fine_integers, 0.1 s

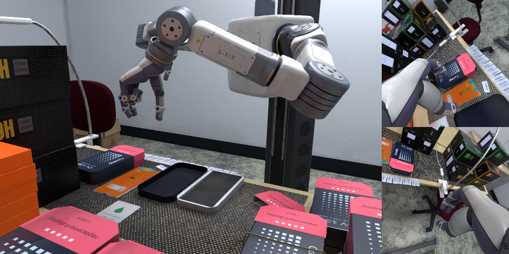R 410 -110 914, 0 0 -100, 100 0 0, 24, tips 15 27 124, 24 66 125, 6 66 125, -10 40 66, -21 39 60. L 588 225 867, 0 0 -100, -53 85 0, 66, tips 15 -6 125, 24 -87 125, 6 -87 125, -10 -40 66, -21 -39 60. Base. Camera 827 926 1026, -44 -86 -26, -89 46 -1
40984,-11042,91423,22221,22205,-4,2397,1504,2721,12424,2352,6625,12510,597,6611,12542,-982,4022,6639,-2135,3878,5971,58767,22542,86711,-8710,30184,37,6575,1505,-634,12453,2378,-8682,12521,629,-8736,12535,-982,-4020,6586,-2132,-3879,5991,0,0,0

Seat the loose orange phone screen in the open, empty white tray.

41046,-11019,91399,22228,22205,-14,2431,1464,2693,12464,2349,6645,12554,595,6629,12549,-987,4025,6674,-2146,3874,5925,61988,23637,84011,-8722,30179,35,6613,1518,-606,12452,2375,-8701,12521,618,-8728,12537,-972,-4039,6623,-2103,-3883,6001,9,-10,0
